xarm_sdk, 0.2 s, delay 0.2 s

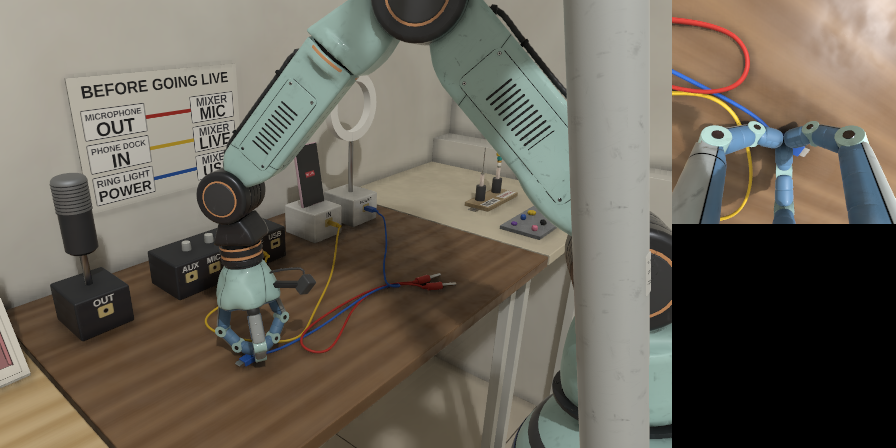R 375 208 9, -14 0 -99, 1 100 0, 3, tips 0 -10 132, 8 4 132, -7 4 131. Base. Camera -166 620 493, 63 -68 -38, -73 -68 0
arm.set_servo_cartesian([374.6, 208.4, 9.2, -179.9, -7.9, 179.4])
arm.set_gripper_position(15)
arm.move_thumb(0.0, -10.1, 132.4)
arm.move_index(8.4, 4.3, 132.2)
arm.move_middle(-7.0, 4.2, 131.3)
base.move(0.0, 0.0, 0.0)

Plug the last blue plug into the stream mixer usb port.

arm.set_servo_cartesian([380.8, 208.8, 7.9, -179.8, -5.3, 179.4])
arm.set_gripper_position(34)
arm.move_thumb(0.0, -10.0, 133.0)
arm.move_index(8.8, 4.9, 132.7)
arm.move_middle(-11.0, 6.0, 133.8)
base.move(0.1, 0.0, 0.0)
